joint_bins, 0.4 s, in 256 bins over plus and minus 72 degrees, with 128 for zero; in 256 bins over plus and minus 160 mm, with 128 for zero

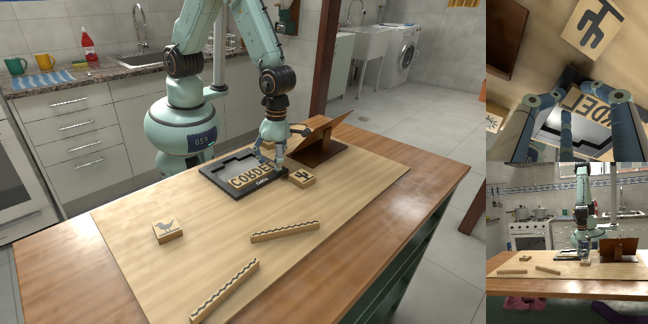R joints 0 28 109 0 35 92, 454 -2 40, 0 -1 -100, -2 -100 0, 36, tips 0 -10 147, 29 16 146, -30 16 146. Torso joints 269. Base. Camera 943 -547 496, -64 55 -53, 66 75 -2

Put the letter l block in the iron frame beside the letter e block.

128 128 128 128 128 128 139 128 104 128 138 134 128 117 135 128 128 128 128 128
